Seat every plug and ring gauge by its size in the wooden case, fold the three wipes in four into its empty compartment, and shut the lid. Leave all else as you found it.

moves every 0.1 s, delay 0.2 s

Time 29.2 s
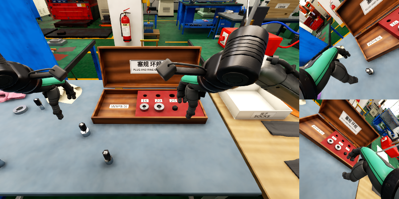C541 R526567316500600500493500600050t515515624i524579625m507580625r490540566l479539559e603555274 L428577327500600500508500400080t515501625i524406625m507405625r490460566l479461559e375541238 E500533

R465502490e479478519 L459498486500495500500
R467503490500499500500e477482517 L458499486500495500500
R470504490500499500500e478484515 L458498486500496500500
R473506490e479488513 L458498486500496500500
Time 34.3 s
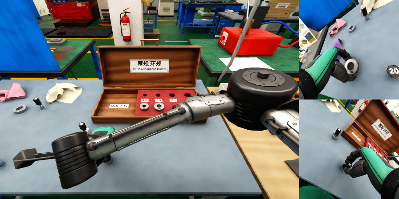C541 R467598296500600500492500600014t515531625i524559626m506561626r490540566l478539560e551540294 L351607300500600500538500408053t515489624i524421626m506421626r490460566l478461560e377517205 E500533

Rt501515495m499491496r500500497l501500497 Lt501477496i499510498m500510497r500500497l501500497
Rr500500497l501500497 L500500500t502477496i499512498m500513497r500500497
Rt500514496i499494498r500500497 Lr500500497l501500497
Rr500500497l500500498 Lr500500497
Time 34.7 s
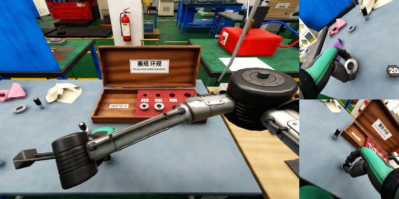C541 R467598296500600500492500600011t516535624i524559625m506561625r490540563l479539557e551540294 L351607300500600500538500408050t515487624i524421626m506421625r490460563l479461558e377517205 E500533

Rr500500497l500500498 Lt501477496r500500497l500500498
Lr500499497l500500498
Rr500501498l500501498
R500497500 L500497500r500499498l500499498
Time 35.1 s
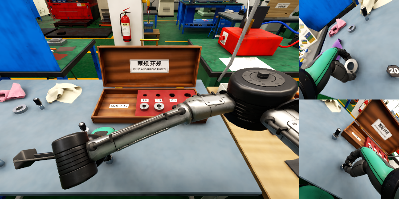C541 R467598296500600500492500600010t516535624i524558625m505561625r490540559l479539554e551540294 L351607300500600500538500408050t516487624i524422625m506422625r490460560l479461554e377517205 E500533

R500493500 L500494500
R501485500t499514495r499501499l500501499 L500487500
R501479499 L501482500r499499499l500499499
R500476499t499515495r500501499l500501499 L501478500
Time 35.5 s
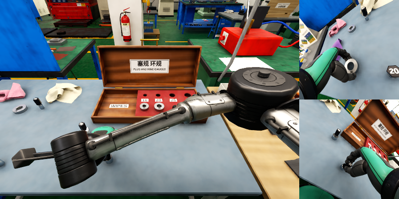C541 R467597296500600500492500600010t516535624i524558625m505561625r491541557l479540552e551539294 L351606300500600500538500408050t515487624i524422625m506422625r491459557l479460552e377516205 E500533

R501476499t499517494i499493498m500489496r500502499e500487500 L500477499
R502476501t500519493i498492497m500488495l500501500 L500476500r500498499l500499499
R504478505t500520493 L501477500
R512484513 L501477500
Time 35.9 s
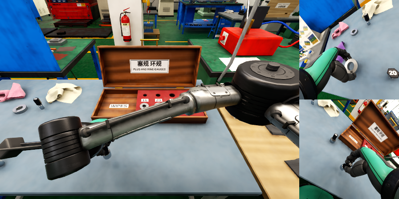C541 R468588296500600500492500600010t516535624i524558625m505561626r490542556l478541551e552535294 L351598300500600500538500408050t515487624i524422625m506422625r490458556l478459551e378514202 E500533

R520489521500501500500 L502477501e502500494
R526492528 L508479503499501500500
R528494531500501500500 L514482506499503500500
R530496532500502500500e532497496 L523486511500505500500
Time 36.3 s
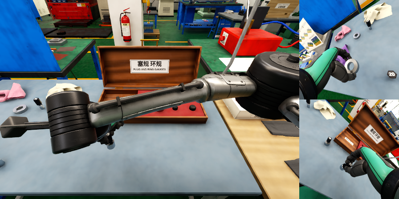C541 R472581301500600500493500600010t516535624i523558625m505561626r490543556l478542551e558532294 L351588300500600500538500408050t515487624i524422625m506422625r490457556l478458551e380513200 E500533

R530496533500502500500e531496494 L530488515500506500500
R529496533501502500500e528498494 L533490516500507500500
R529496532e527499493 L534490516500507500500
R530497532500502500500e524500493 L535491517500507500500
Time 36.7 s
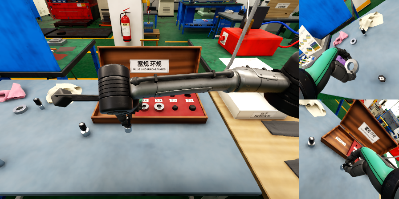C541 R485579315500600500495500600010t516535624i523558625m505561626r490543556l478542551e572531293 L360583305500600499532500405050t515487624i524422625m506422625r490457556l478458550e379513200 E500533

R530494533t499519492e522498492 L535489518500507500500
R529496532500501500500e521500492 L535491516500508499500
R529495533501502500500e518500492 L535491516500508499500
R529496532e515500493 L536493515500507500500
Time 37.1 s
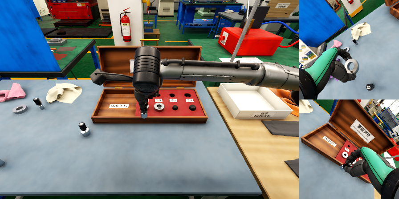C541 R498577329500600500497500600010t516535624i523558625m505561626r490543556l478542551e583531289 L375578312499600499522499402050t515487624i524422625m506422625r490457556l478458550e377515205 E500533

R529495532500501500500e515500493 L537495513500506500500
R528497531500501500500e512501494 L537498512500506500500
R526498530501502500500e508501496 L538498511500506500500
R521501528e505502497 L538499511500506499500
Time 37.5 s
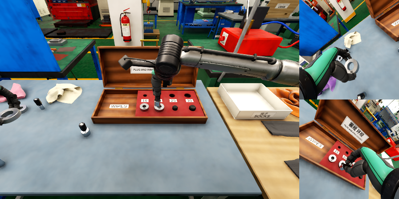C541 R510576344500600500499500600010t515535624i523558625m505561626r490543556l478542551e590531286 L391576319500600499511499401050t515487624i524422625m506422625r490457556l478458550e375520212 E500533

R517505525e502503499 L538500511500506499500
R514506523 L537499511501506500500
R513509522500500500500 L537500510500506500500
R512508522 L538498511500506500500
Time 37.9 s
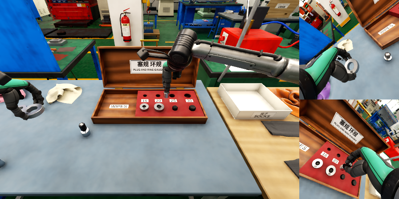C541 R520577357500600501501499600010t515535624i523558625m505561626r490543556l478542551e592532285 L407576324500600499502499400050t515487624i524422625m506422625r490457556l478458550e373527221 E500533

R512508522 L538499511500506500500
R511507521 L536499510500505500500
R511507519t499519493m500487494 L532499508500505500500
R508505515 L523499506501504500500
